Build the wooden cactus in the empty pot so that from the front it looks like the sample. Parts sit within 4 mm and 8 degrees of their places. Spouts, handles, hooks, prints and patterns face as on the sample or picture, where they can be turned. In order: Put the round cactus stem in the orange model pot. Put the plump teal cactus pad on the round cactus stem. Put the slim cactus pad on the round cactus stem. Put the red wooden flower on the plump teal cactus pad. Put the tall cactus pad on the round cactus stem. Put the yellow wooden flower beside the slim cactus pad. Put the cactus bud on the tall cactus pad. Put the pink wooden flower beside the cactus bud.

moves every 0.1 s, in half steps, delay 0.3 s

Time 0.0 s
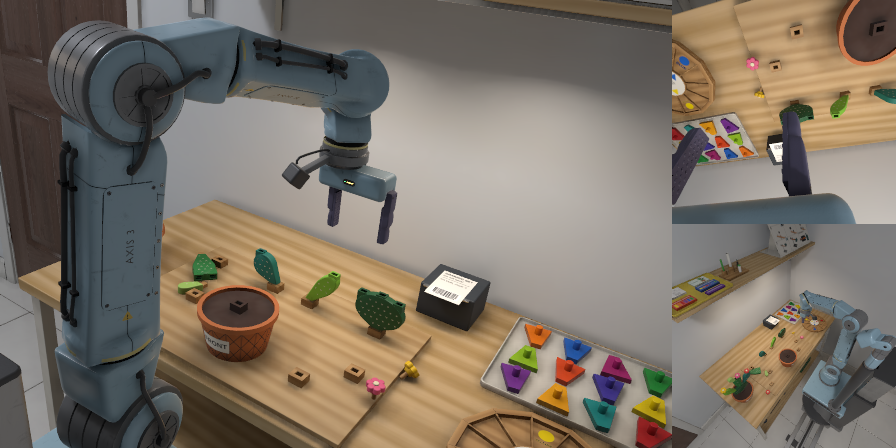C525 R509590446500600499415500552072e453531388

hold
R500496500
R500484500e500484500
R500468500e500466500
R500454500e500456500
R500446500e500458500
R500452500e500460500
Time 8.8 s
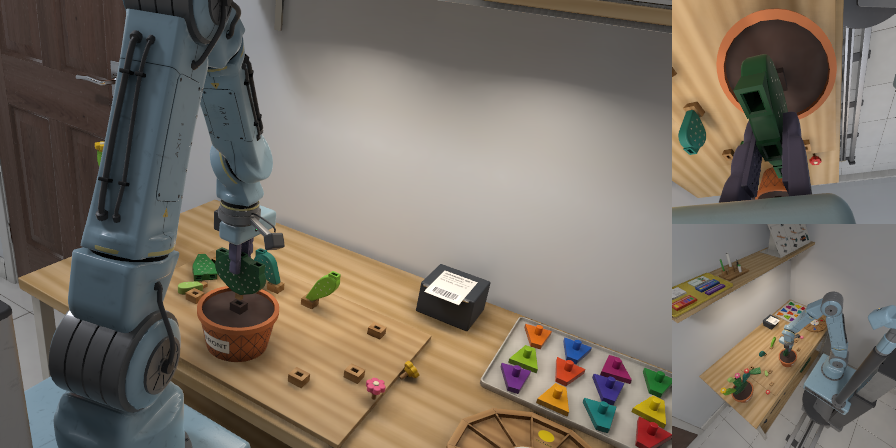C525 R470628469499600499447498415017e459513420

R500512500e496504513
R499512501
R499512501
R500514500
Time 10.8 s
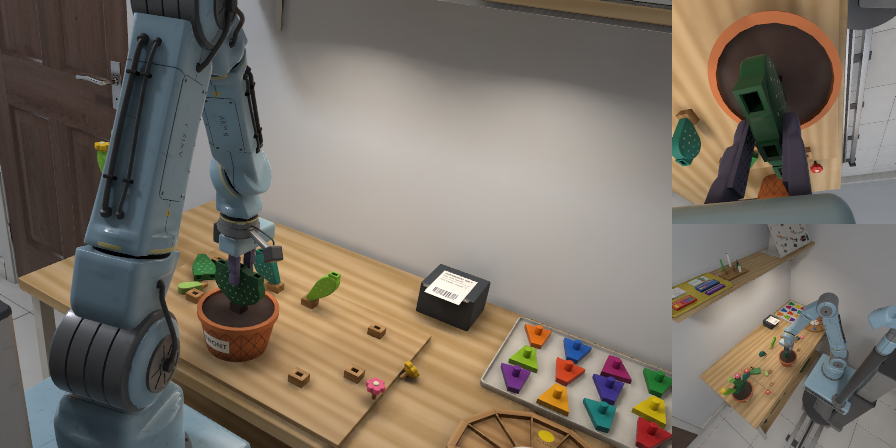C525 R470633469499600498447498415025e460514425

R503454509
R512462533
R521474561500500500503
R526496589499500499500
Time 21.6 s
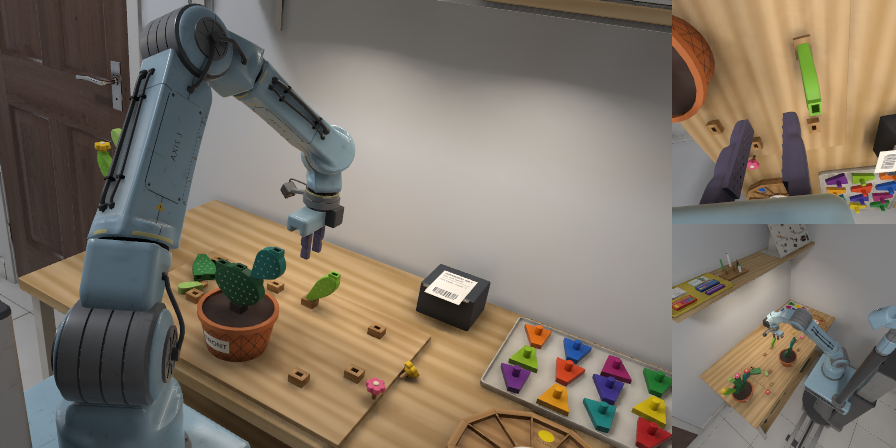C525 R505635502495600500553502585028e457538460

R506508506
hold
R500500500
hold
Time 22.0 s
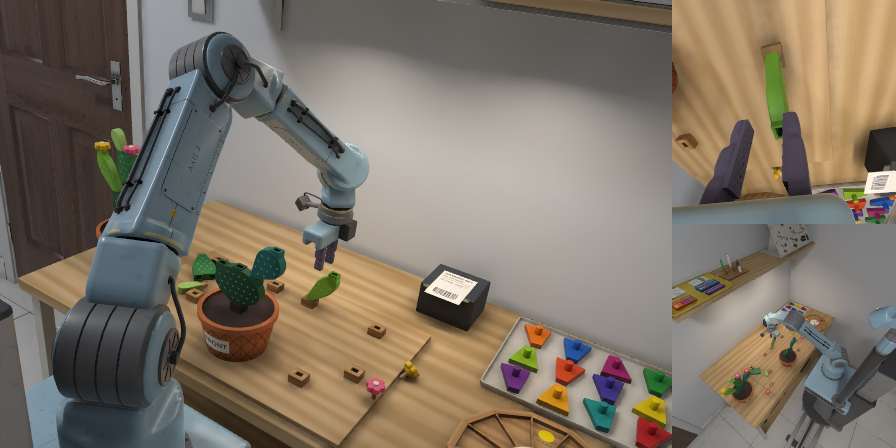C525 R510641507495600501553501585028e460543464

R500502500
R499516501501500501500
R497532503
R497548503
R496554501
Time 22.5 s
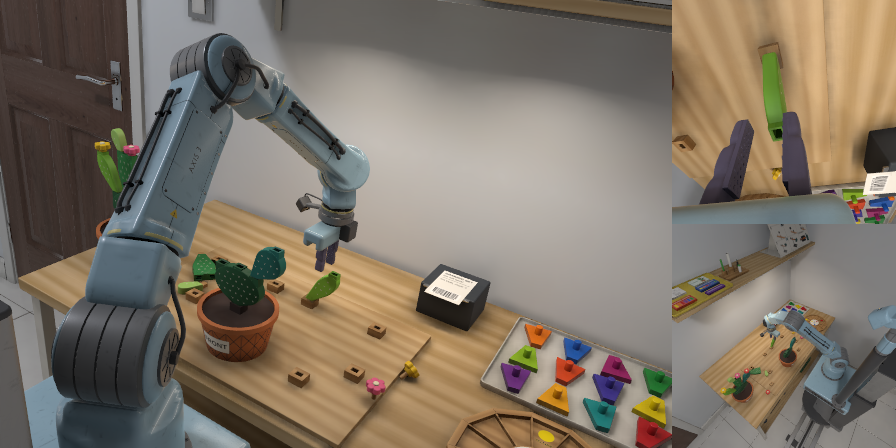C525 R510642507495600502553501585028e461543464

R497544500e501526518
R499528499
R499512499
R497504497
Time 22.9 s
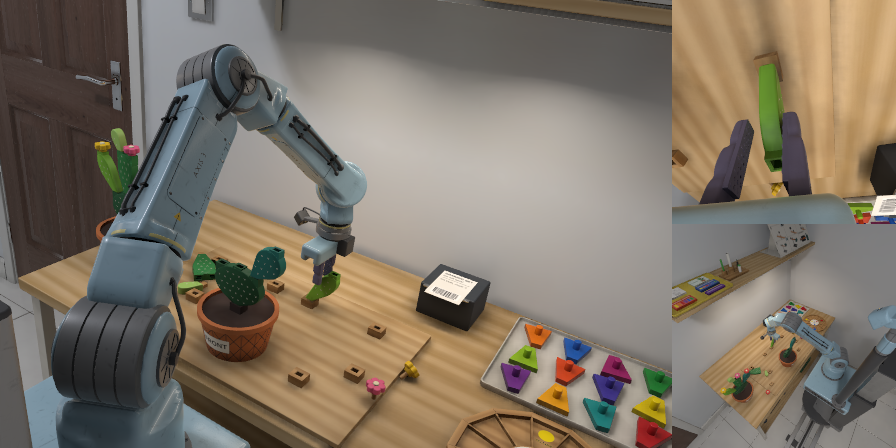C525 R509652508494600502553501585028e462549468

hold
R499500499500500500472
hold
hold
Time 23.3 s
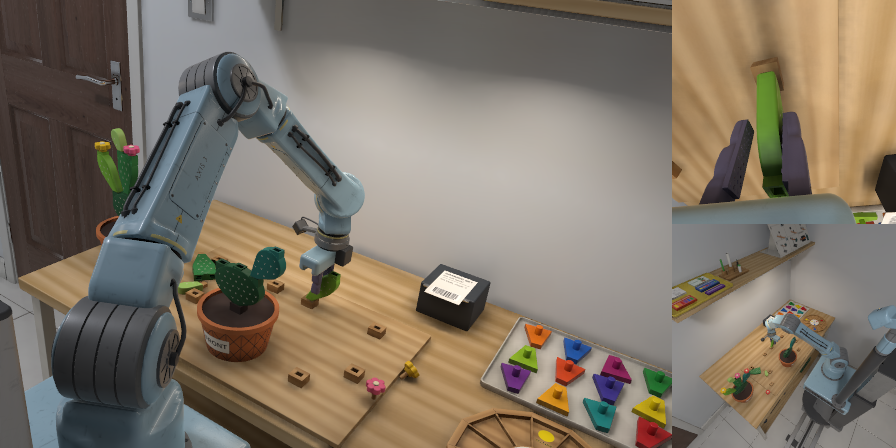C525 R509655507495600502553501585028e462550469

hold
hold
hold
hold
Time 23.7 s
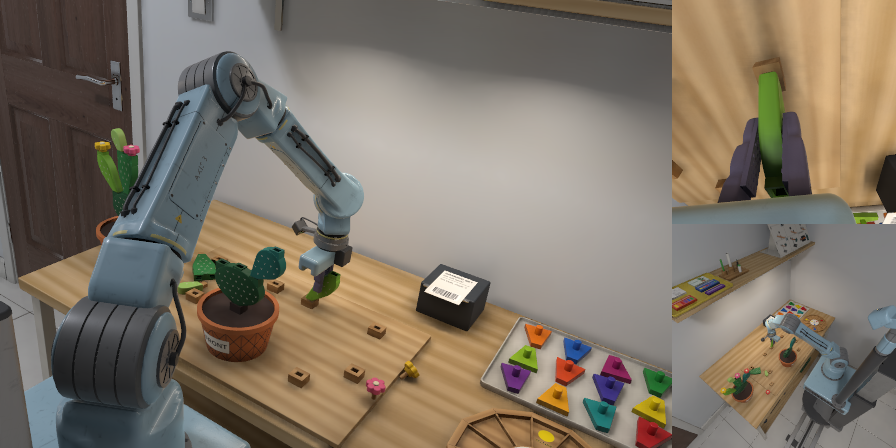C525 R509655507495600502553501585017e462550469

hold
R501486501
R500472500500498500500
R494466494500492500500
R486466489500482500500
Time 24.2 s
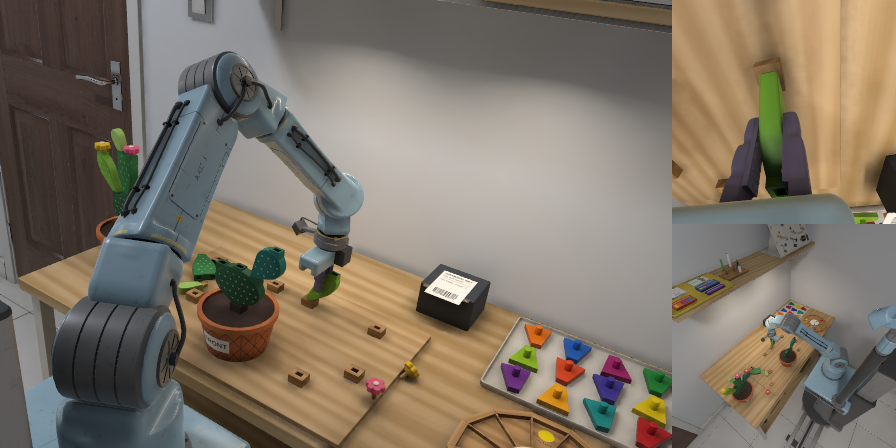C525 R509654507494600502553501585017e461549468

R472464483500464500500
R456462475499446499500
R451458473499434499500
R447454474499430499500
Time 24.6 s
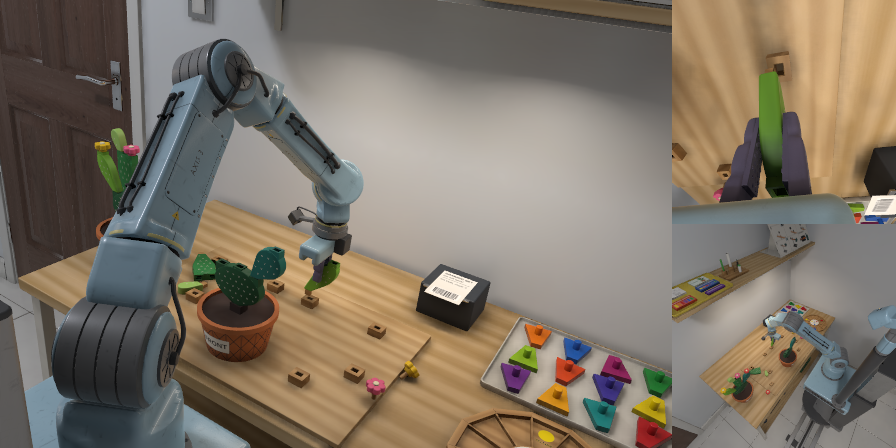C525 R505646505494600502539501592017e460542463

R448452475499426499500
R449452477499424499500
R454454478500426500500
R455456480500426500500
